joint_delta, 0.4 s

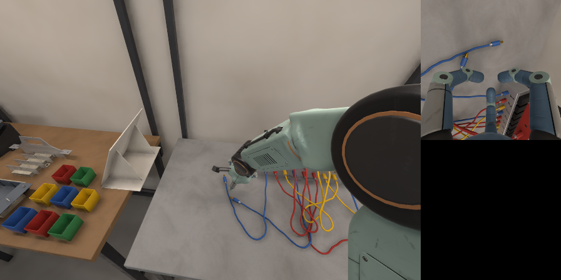R joints -23 21 117 -36 15 79, 492 174 991, 42 4 -91, 83 -42 36, 28, tips 0 -22 133, 19 11 133, -19 11 133. Torso joints 305. Base. Camera 54 222 1565, 75 11 -66, 14 -99 0

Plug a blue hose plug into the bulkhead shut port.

R518508510636435618501t500500499i500500499m500500500 B500500500
